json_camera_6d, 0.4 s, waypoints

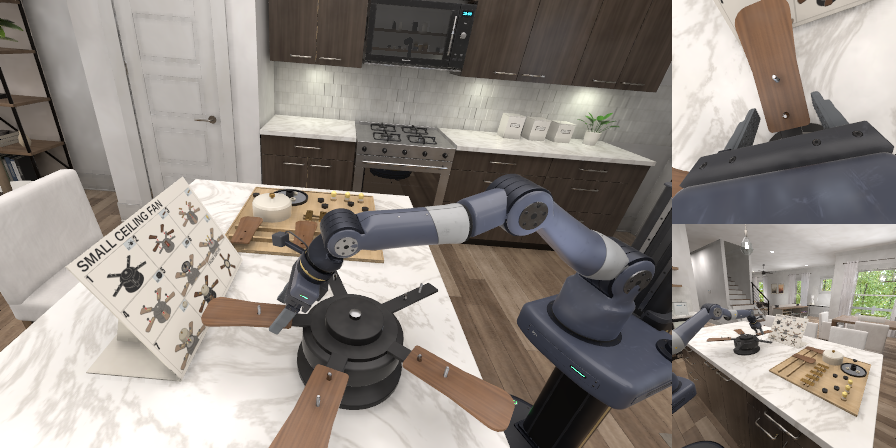R -113 178 679, -55 72 41, 3 -48 88, 76. Base. Camera 614, 7 -88 -47
{"arm": {"position": [-0.113, 0.178, 0.679], "rotation": [-0.832, -0.497, -0.246, 0.026, -0.479, 0.877], "gripper": 0.076}, "base": [0.000, 0.000, 0.000]}

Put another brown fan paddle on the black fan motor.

{"arm": {"position": [-0.106, 0.146, 0.646], "rotation": [-0.828, -0.507, -0.238, 0.035, -0.471, 0.881], "gripper": 0.084}, "base": [0.000, 0.000, 0.000]}
